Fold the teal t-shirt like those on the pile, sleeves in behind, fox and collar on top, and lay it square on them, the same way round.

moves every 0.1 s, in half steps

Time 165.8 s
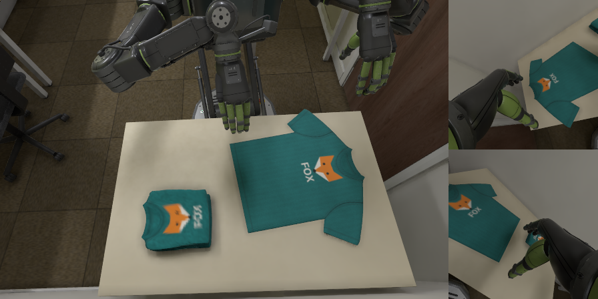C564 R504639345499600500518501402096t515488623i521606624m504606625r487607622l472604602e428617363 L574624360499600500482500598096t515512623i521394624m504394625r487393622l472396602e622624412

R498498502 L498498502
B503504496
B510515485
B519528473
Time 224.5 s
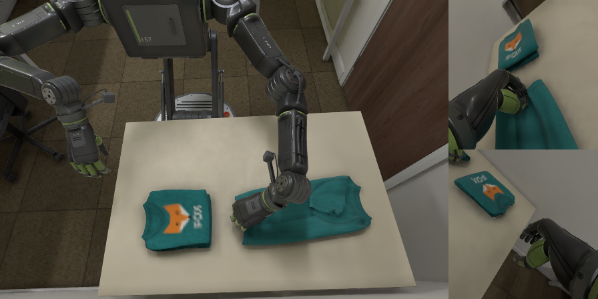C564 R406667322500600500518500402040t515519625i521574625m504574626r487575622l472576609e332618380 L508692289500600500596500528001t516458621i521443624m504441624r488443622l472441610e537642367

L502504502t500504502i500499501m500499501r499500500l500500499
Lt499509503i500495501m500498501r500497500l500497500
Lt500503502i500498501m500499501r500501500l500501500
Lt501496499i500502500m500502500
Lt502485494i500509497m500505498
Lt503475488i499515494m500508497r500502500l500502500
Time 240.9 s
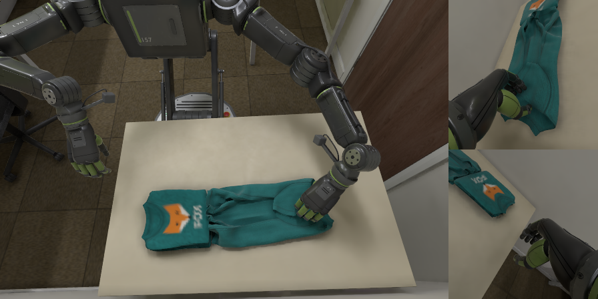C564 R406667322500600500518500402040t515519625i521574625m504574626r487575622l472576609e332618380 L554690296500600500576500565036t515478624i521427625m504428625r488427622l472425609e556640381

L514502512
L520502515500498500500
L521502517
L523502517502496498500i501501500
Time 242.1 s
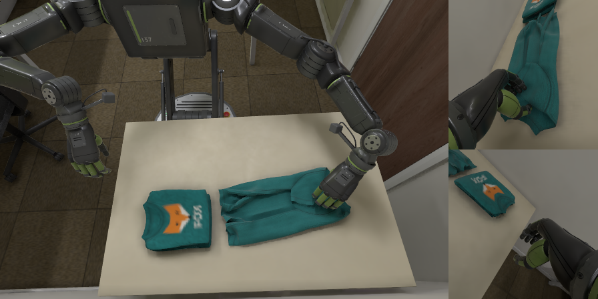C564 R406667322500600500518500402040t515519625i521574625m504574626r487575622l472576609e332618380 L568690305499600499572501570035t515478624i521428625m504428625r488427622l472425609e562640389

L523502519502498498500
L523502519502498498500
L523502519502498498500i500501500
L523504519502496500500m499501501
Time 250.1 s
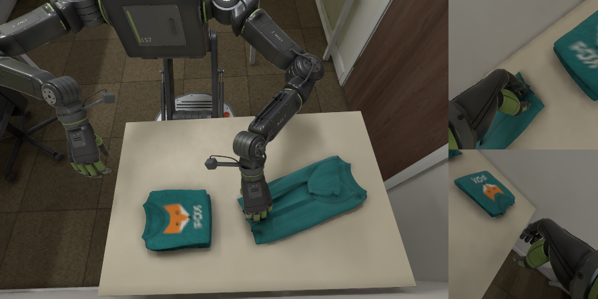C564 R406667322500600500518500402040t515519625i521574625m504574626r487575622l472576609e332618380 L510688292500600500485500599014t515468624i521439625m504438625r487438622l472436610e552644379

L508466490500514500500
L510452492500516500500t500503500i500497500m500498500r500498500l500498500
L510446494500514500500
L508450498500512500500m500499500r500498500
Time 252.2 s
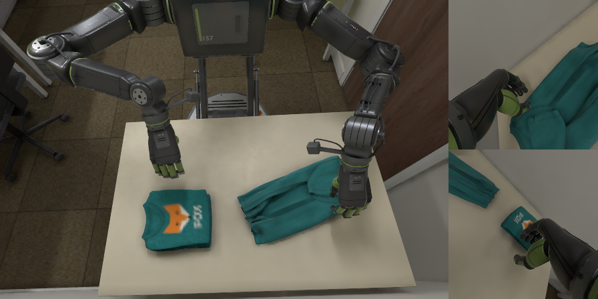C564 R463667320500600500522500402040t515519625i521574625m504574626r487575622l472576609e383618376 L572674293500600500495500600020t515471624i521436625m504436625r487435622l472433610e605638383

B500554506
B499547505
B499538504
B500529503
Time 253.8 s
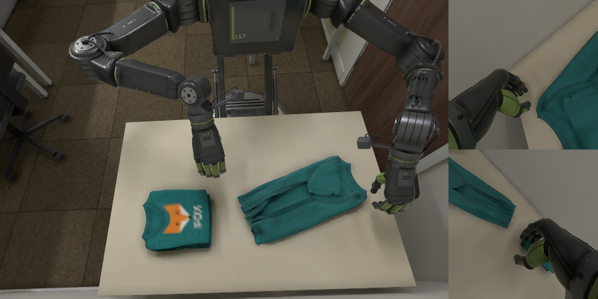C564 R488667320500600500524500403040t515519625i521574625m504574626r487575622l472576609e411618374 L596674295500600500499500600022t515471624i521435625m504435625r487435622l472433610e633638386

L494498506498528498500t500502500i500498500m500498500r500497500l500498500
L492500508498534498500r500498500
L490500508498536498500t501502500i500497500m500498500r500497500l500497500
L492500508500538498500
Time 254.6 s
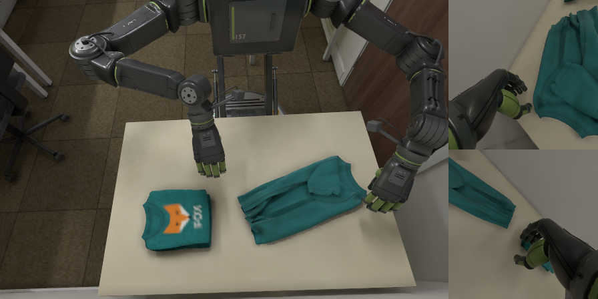C564 R488667320500600500524500403040t515519625i521574625m504574626r487575622l472576609e411618374 L593675298502600497552502585031t515476624i521430625m504430625r487430622l472428610e634640388

L492500508500538500500t500502500i500497500m500498500r500497500l500498500
L490500508500538500500r500498500
L490500508498538498500t500502500i500498500m500498500r500498500l500497500
L492500508498534498500
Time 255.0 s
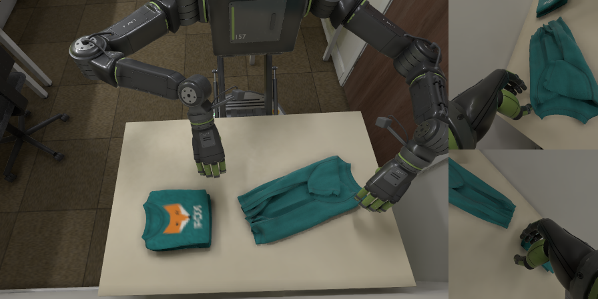C564 R488667320500600500524500403040t515519625i521574625m504574626r487575622l472576609e411618374 L591676299502600496575502567036t515478624i521428625m504428625r487427622l472425610e632640386

L494500508498530498500i500499500r500499500
L494500506500522500500
L496498504500514500500
hold
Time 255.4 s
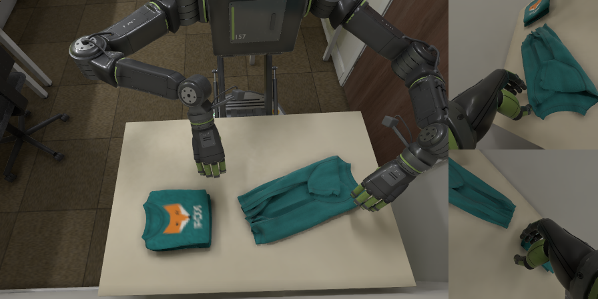C564 R488667320500600500524500403040t515519625i521574625m504574626r487575622l472576609e411618374 L590676300501600495584502555037t515479624i521427625m504427625r487426622l472424610e630641384

hold
hold
R500498502
R504500504502500496500 L498498502
R514502508506500492500
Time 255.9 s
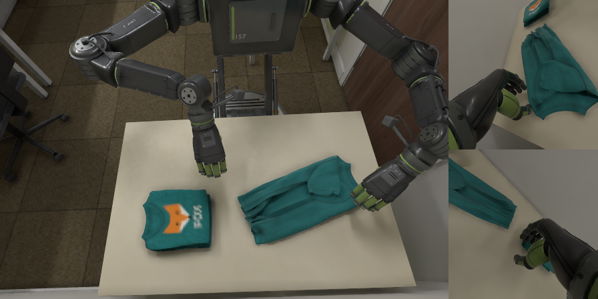C564 R489668321502600502524501403040t515519625i521574625m504574626r487575622l472576609e411618374 L590676300501600495583502555037t515479624i521427625m504427625r487426622l472424610e630641384

R524504515508500488500
R535504521513500482500e506500494
R545504527517500477500e506500494
R553502532521502471500e508506492 Le502492500
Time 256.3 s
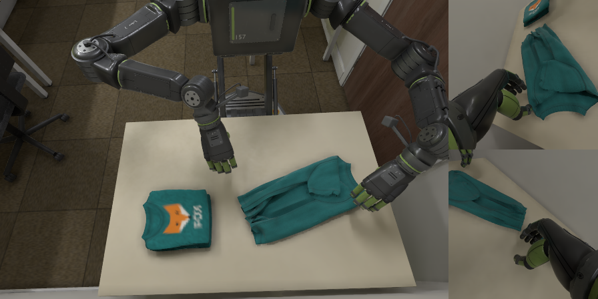C564 R498669326517598513524508403040t515519625i521574625m504574626r487575622l472576609e412619373 L590676300501600495583502555037t515479624i521427625m504427625r487426622l472424610e630641384

R561500536527504467500e510508490
R567494540531504461500e514512488 L500496502
R575488544535506457500e514512488
R579478547542510453500e514510488
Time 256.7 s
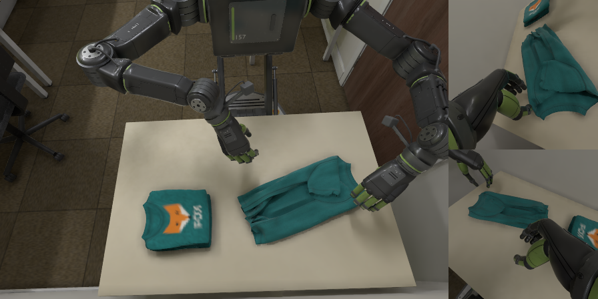C564 R515667336545582535525526407040t515519625i521574625m504574626r487575622l472576609e415621371 L590676300501600495583502555037t515479624i521427625m504427625r487426622l472424610e631640384

R582468549546512451500e516516487
R583454545552514448500e517518485
R581446539558518446500e516516487
R577438531564522446500e518520487
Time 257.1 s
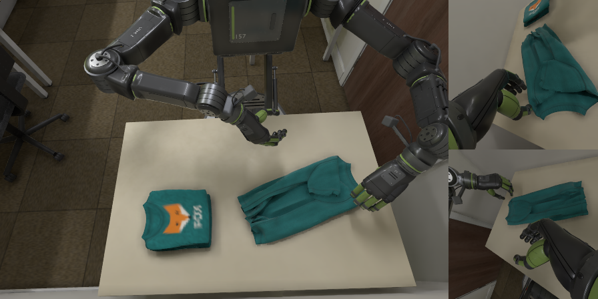C564 R535655346576539553529552420040t515519625i521574625m504574626r487575622l472576609e419624368 L590676300501600495583502555037t515479624i521427625m504427625r487426622l472424610e631640384

R569426518570524446500e520524487
R562420504574526446500e520520487
R554420488580530447500e522522487
R543424469586532449500e526530487
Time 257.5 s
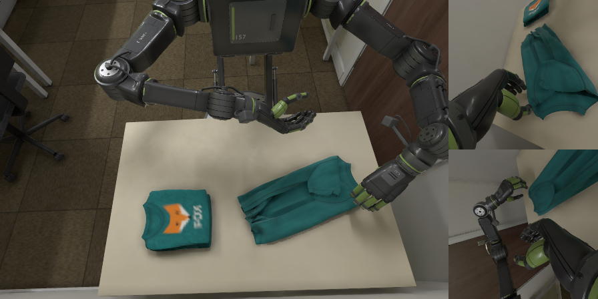C564 R549635344589476538541577452040t515519625i521574625m504574626r487575622l472576609e424628365 L590676300501600495583502555037t515479624i521427625m504427625r487426622l472424610e631640384

R532432453590534451500e524528489
R522450437594536453500e526528489
R512470426596536455500
R505494420599536459500
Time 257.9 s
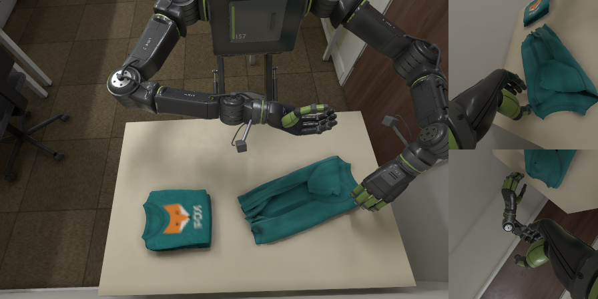C564 R553625327577439480562578497040t515519625i521574625m504574626r487575622l472576609e430634362 L590676300501600495583502555037t515479624i521427625m504427625r487426622l472424610e631640384

R497516418601538463500
R492536424601538467500e530522491
R490556434601536471500e530528493
R490572446599534475500
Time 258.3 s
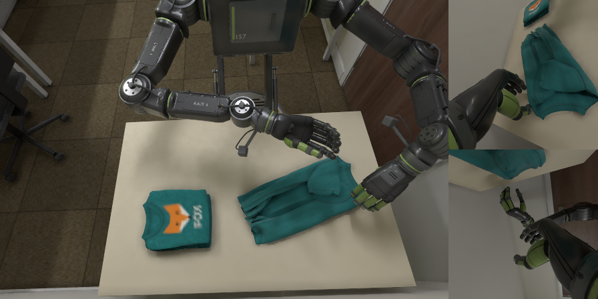C564 R551636308549464421582550528040t515519625i521574625m504574626r487575622l472576609e436639361 L590676300501600495583502555037t515479624i521427625m504427625r487426622l472424610e631640384

R489578462595534477500
R491580480591532481500
R492578496587530485500e522510495
R496568510582528487500e524510495
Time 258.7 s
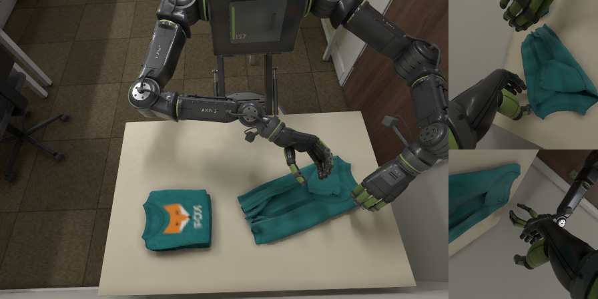C564 R549656303526522406594517530040t515519625i521574625m504574626r487575622l472576609e441642359 L590676300501600495583502555037t515479624i521427625m504427625r487426622l472424610e631640384

R497558522578524489500
R499548530572522490500
R501536536566520492500
R505528542562516494500
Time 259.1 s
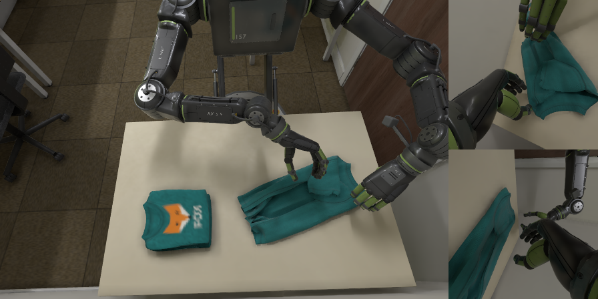C564 R549668311515567427598497518040t515519625i521574625m504574626r487575622l472576609e445642358 L590676300501600495583502555037t515479624i521427625m504427625r487426622l472424610e631640384

R505518542558514496500
R505510544554514496500e514490494
R505506546548512498500e512488494
R505502544542508497500e514490494
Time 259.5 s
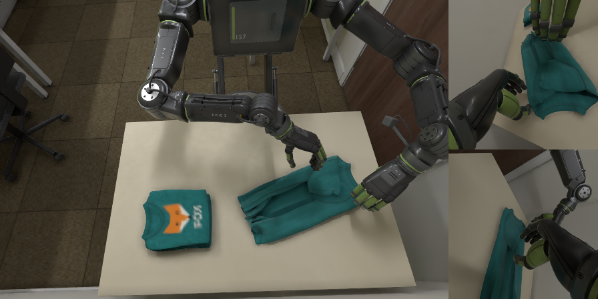C564 R550672322511590458599491506040t515519625i521574625m504574626r487575622l472576609e449640357 L590676300501600495583502555037t515479624i521427625m504427625r487426622l472424610e631640384

R505496540538506499500e512492496
R503494536534506499500e512492496
R501494532528506501500
R501494528522504501500
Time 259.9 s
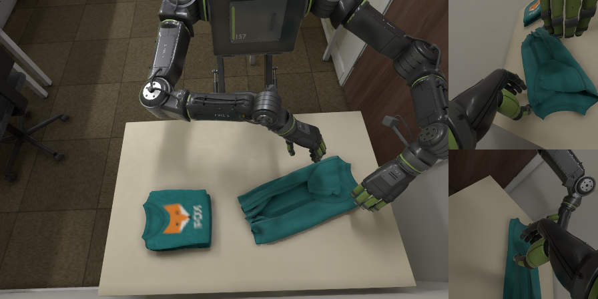C564 R551672330509598480600490499040t515519625i521574625m504574626r487575622l472576609e451639356 L590676300501600495583502555037t515479624i521427625m504427625r487426622l472424610e631640384

R501494522516502501500
R499496516512502500500
hold
R498498504502500500500
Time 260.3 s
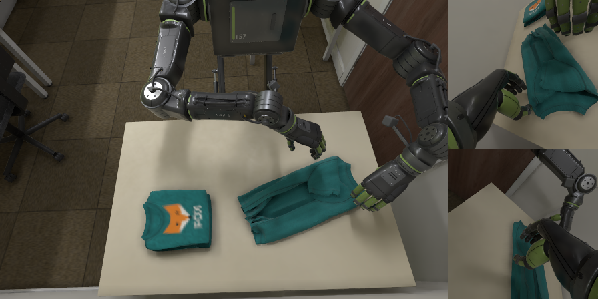C564 R551671333509599487600491497040t515519625i521574625m504574626r487575622l472576609e451639356 L590676300501600495583502555037t515479624i521427625m504427625r487426622l472424610e631640384

hold
hold
R500496500
R512498500 L498498502500502500500
R526498499500498500500 L500498500500504500500
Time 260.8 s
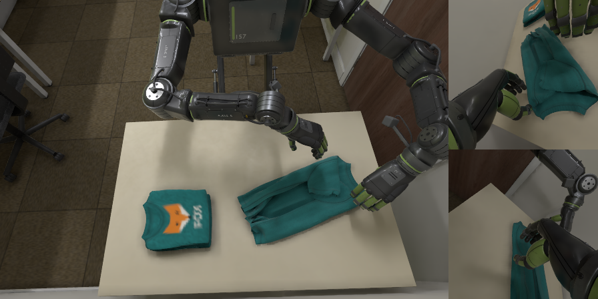C564 R553671333509599488600491497040t515519625i521574625m504574626r487575622l472576609e453639356 L590676300501600495584502554037t515479624i521427625m504427625r487426622l472424610e631640384

R544502497500496502500 L502500500500508502500
R560504496500494504500 L502500500500510504500
R566508496500492504500 L500502500500512504500
R564510498502494504500e574490500 L500504500500512504500
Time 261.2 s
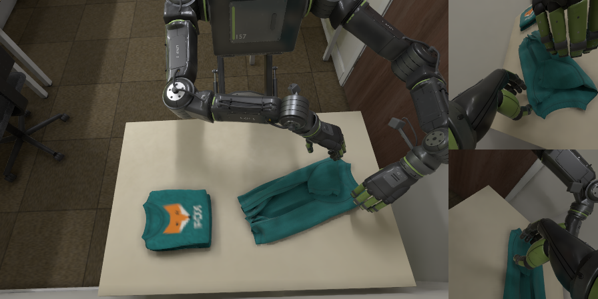C564 R567673331506599489600494502040t515519625i521574625m504574626r487575622l472576609e466638355 L591677299498600495588504547037t515479624i521427625m504427625r487426622l472424610e629641383

R556512498502494504500e566480502 L500506500500512504500
R548514498500494504500e560476504 L500506500502512502500
R542516497500496504500e556476506 L500508500500510502500
R538518499500496502500e552484508 L500510502500510502500
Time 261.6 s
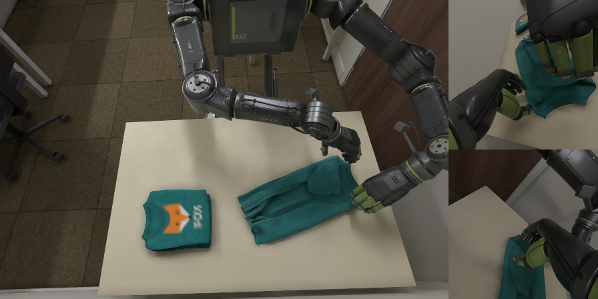C564 R577677330503600491600498506040t515519625i521574625m504574626r487575622l472576609e480633356 L591680299495600495592506540037t515479624i521427625m504427625r487426622l472424610e627641381

R532522499500496502500 L502514502500508502500
R526524499 L502512500498508500500
R518520501 L500510502498506500500
R510512500500500500500 L498506502500504500500
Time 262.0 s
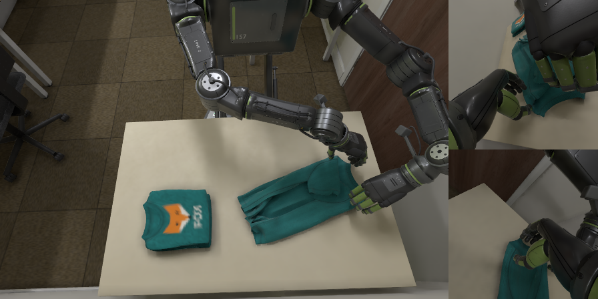C564 R583682330502600491600498507040t515519625i521574625m504574626r487575622l472576609e488634358 L592683299494600495594507535037t515479624i521427625m504427625r487426622l472424610e626643380

hold
L498498502500500500500
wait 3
R498498502
R498502502 L498502502
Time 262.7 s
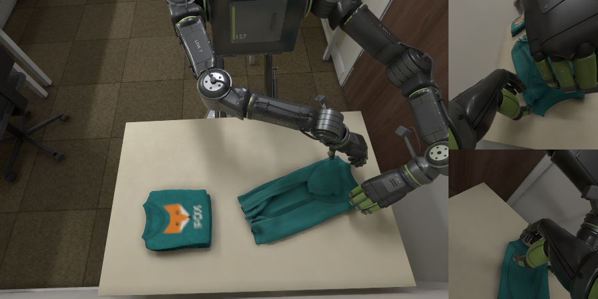C564 R583683330502600491600499507040t515519625i521574625m504574626r487575622l472576609e489634359 L592683299494600495594507534037t515479624i521427625m504427625r487426622l472424610e626643380

R496508502 L498506502
R496510502i500499500 L498508502
R496508502 L498508504
R498508502 L498508504
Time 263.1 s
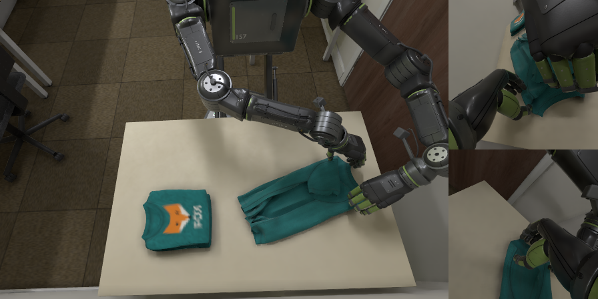C564 R583685330502600491600499507040t515519625i521574625m504574626r487575622l472576609e489636359 L591685299494600496594507534037t515479624i521427625m504427625r487426622l472424610e625644380

R498510502 L500508502
R498510502t500501500 L500508500
R496508502r500499500 L498508502
R496508502 L498508502
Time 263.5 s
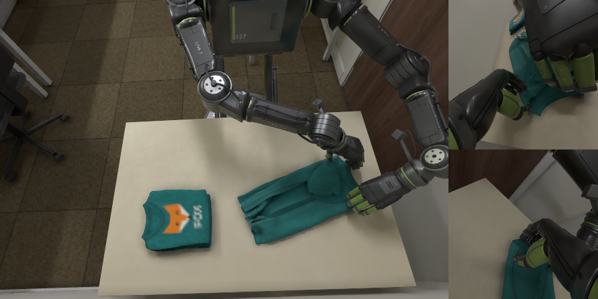C564 R583688330502600491600499508039t515520625i521574625m504574626r487575622l472576609e489637359 L592688299494600496594507535037t515479624i521427625m504427625r487426622l472424610e625645380

R496508502 L498508502
R498508502 L498508502
R498508502 L498508502
R496510502 L498508502
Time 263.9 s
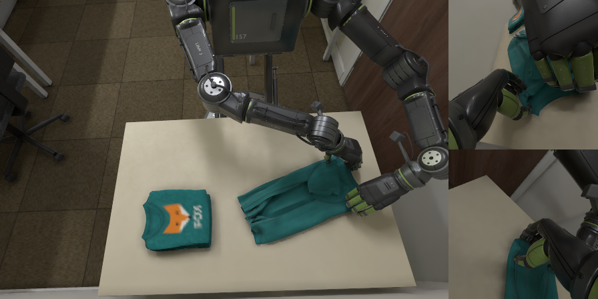C564 R583690330502600491600499508039t515520625i521574625m504574626r487574622l472576609e489639359 L592690299494600495594507535037t515479624i521427625m504427625r487426622l472424610e625646380

R496508500502500502500 L498506502
R498504500 L498504502
R498496504498500498500 L498498502
R498494502498500498500 Lt500501501
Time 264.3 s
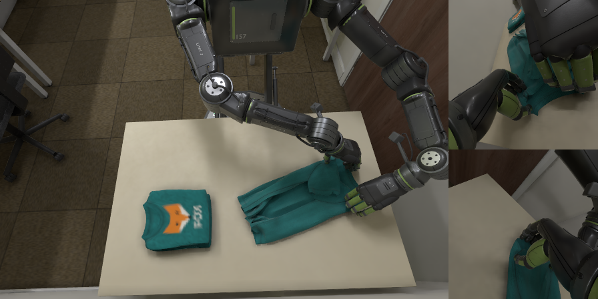C564 R582691330502600491600499508039t515520625i521574625m504574626r487574622l472576609e489639359 L592691299494600495594507535037t515479624i521427625m504427625r487426622l472424610e625646380

L498498502
hold
R498498502
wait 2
R498502502 L498500502
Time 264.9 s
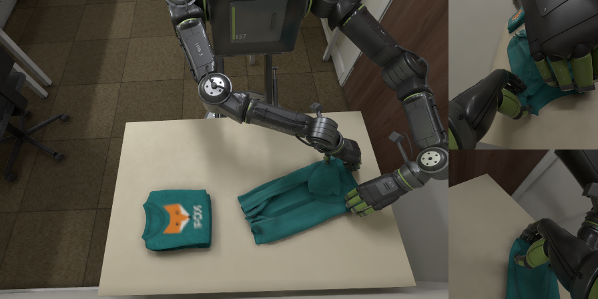C564 R582691330502600491600499508039t515520625i521574625m504574626r487574622l472576609e489639359 L592690299494600495594507535037t515479625i521427625m504427625r487426622l472424610e625646380

R498504502 L498502502t501502500
R498504502 L498504502
R498506502
hold
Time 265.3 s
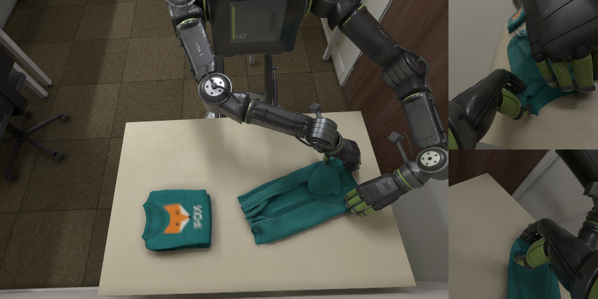C564 R582692330502600491600499507039t514520625i521574625m504574626r487574622l472576609e489640360 L592691299494600495594507535038t515480624i521427625m504427625r487426622l472424610e624646380

Rt501503500i500499500m500499500r500494500l501494500 L498504502t500499500r500505500l500505500
Rt501512498i500494499m500496499 Lt501487497i500505499m500503499
Rt502521495i500489498m500494498 L498506502t502476494i500511498m500506498
Rt503523493i500488497m500493498r500497500l500497500 L498504502500500502500t503473492i500513497m500508498r500502500l501502500
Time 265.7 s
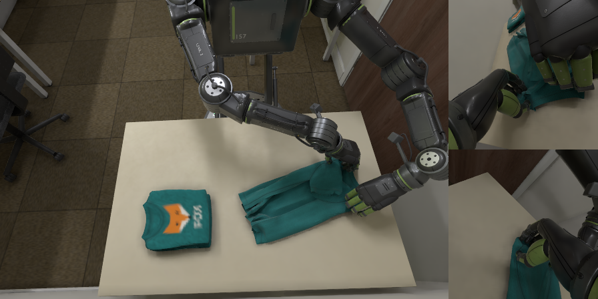C564 R582692330501600491600499507019t515534622i521566624m504569624r487568622l473571609e489640360 L591691299494600495594507535017t516464621i521434624m504431624r487431622l472429610e624647380

Rt502512497i500494499r500497500l500496500 Lt502483495r500503500l501503500
R498502502t500500501i500499500m500498500r500496500l500496500 L500502504t500498500i500504500m500504500r500504500l500504500
R498500502500500500500t499493503i500502501m500500501l500496500 Lt499506503i500501501m500502501r500505500l500505500
R498502500t499492503m500500501r500497500l500497500 L498504502t499508503i500500501m500501501
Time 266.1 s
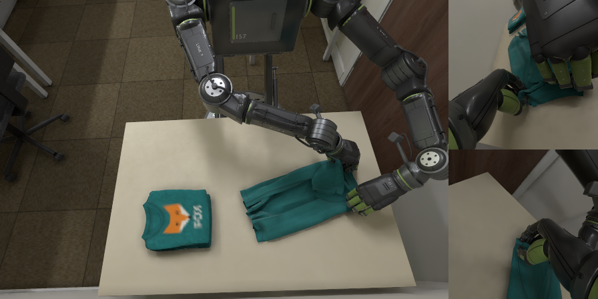C564 R582692330502600491600499508011t516539621i521563624m504567624r487564622l473566609e489640360 L591691299493600495593508535008t517460620i521438624m504435624r487436622l472434610e625647380

R498504500t499492503i500502501 Lt499507503i500499501r500503500l500504500
Ri500502501r500498500l500498500 Lt499506502i500498501m500500501r500503500
Rt500493502 L500506502t499506502
R496506500r500499500
Li500498501
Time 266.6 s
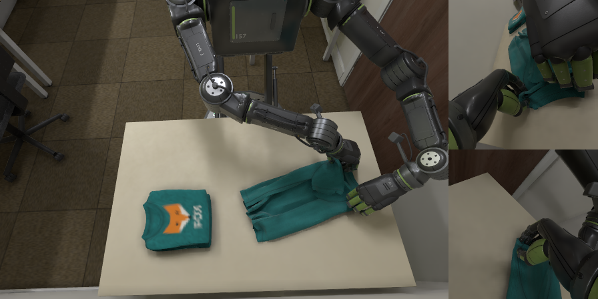C564 R583692330502600491600499508015t515536622i521565625m504566625r487562622l473563609e490640360 L591691299493600495593508535014t516465623i521437624m504435625r487439622l472437610e624647380

Rt500492502i500502501m500501501r500502500l500502500 Lt499506502i500497501m500499501r500497500l500498500
Rt500490503i500504501m500502501r500506500l500506500 Lt499509502i500495501m500497501r500493500l500494500
Rt500489502m500502500r500508500l500508500 Lt499510502i500494501m500496501r500492500l500492500
R496506500t500489502i500504500m500502500 Lt500510501m500496500r500494500
